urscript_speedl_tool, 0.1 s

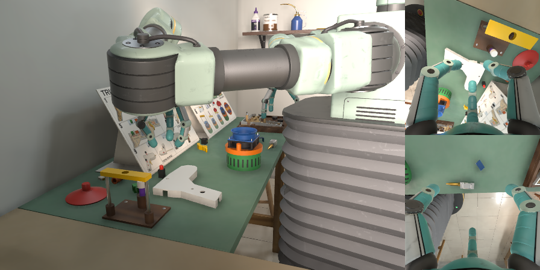R 275 255 1208, 0 100 0, 80 0 60, 131, tips 0 -73 146, 63 37 147, -64 36 147. L -87 208 722, 1 100 1, -90 1 -44, 47, tips 0 32 147, 27 -16 147, -28 -16 146. Base. Camera 385, -1 27 96, 100 3 0

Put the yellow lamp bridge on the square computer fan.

speedl(in_tool([-0.002, -0.003, -0.002, 0.00, 0.00, 0.00]), a=5) # right
rq_move(20) # right
set_thumb([0.000, 0.000, 0.000]) # right
set_index([0.000, 0.000, 0.000]) # right
set_middle([0.000, 0.000, 0.000]) # right
speedl(in_tool([0.066, 0.168, 0.033, -0.01, -0.03, -0.38]), a=5) # left
rq_move(169) # left
set_thumb([0.000, 0.000, 0.000]) # left
set_index([0.000, 0.000, 0.000]) # left
set_middle([0.000, 0.000, 0.000]) # left
set_base([0.000, 0.000, 0.00])
